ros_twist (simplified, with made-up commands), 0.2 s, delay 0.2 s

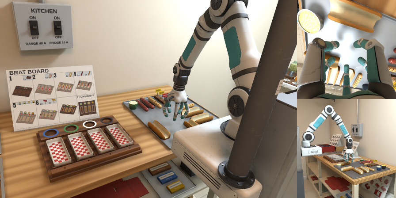R 511 -97 87, 0 1 -100, 80 -60 -1, 70, tips 0 -43 146, 41 -13 147, 25 35 146, -25 35 146, -41 -13 147. Base. Camera -286 631 688, 74 -51 -44, -53 -84 9

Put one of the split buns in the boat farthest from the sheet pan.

twist: {linear: {x: -0.016, y: -0.209, z: 0.009}, angular: {x: -0.04, y: 0.01, z: 0.65}}
gripper: {position: 0.070}
thumb: {thumb_x: 0.000, thumb_y: 0.000, thumb_z: 0.000}
index: {index_x: 0.000, index_y: 0.000, index_z: 0.000}
middle: {middle_x: 0.000, middle_y: 0.000, middle_z: 0.000}
ring: {ring_x: 0.000, ring_y: 0.000, ring_z: 0.000}
little: {little_x: 0.000, little_y: 0.000, little_z: 0.000}
cmd_vel: {linear: {x: 0.000, y: 0.000}, angular: {z: 0.00}}
